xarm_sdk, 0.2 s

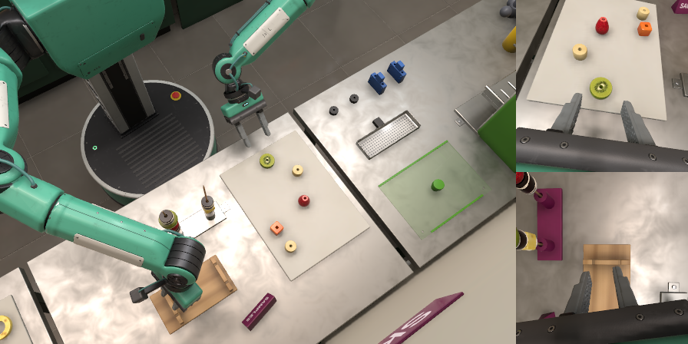R 755 -265 913, 2 -34 -94, -100 -8 1, 30. L 535 165 863, 70 -7 -71, -10 -99 -1, 54. Base. Camera 956 -197 1936, -29 26 -92, 63 78 2
right.set_servo_cartesian([754.9, -265.3, 912.6, 179.6, -20.1, -85.4])
right.set_gripper_position(231)
left.set_servo_cartesian([534.8, 165.2, 862.6, -179.6, -44.8, -6.1])
left.set_gripper_position(421)
base.move(0.0, 0.0, 0.0)

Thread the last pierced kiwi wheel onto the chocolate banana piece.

right.set_servo_cartesian([755.0, -265.4, 912.5, 179.6, -20.0, -85.4])
left.set_servo_cartesian([545.5, 164.5, 852.7, -179.6, -44.8, -6.0])
base.move(-0.1, 0.1, 0.0)
